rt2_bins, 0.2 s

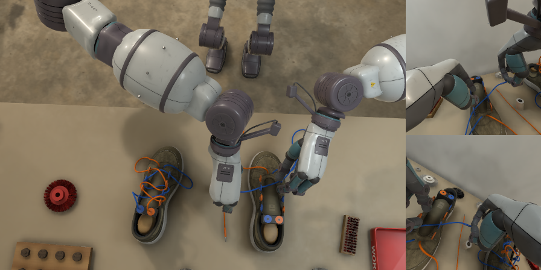R 866 32 116, 5 0 -100, 100 -1 5, 0, tips 24 49 133, 29 65 136, 9 56 79. L 822 165 130, 41 -35 -84, -91 -18 -37, 3, tips 21 -41 153, 24 -75 155, 9 -54 93. Base. Camera 980 5 1023, -27 -6 -96, -16 99 -1

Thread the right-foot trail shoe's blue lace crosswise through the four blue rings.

0 135 116 154 107 125 131 255 128 128 128 128 128 128 128 128 128 126 141 136 130 137 126 249 128 128 128 128 128 128 128 128 128 128 128 128
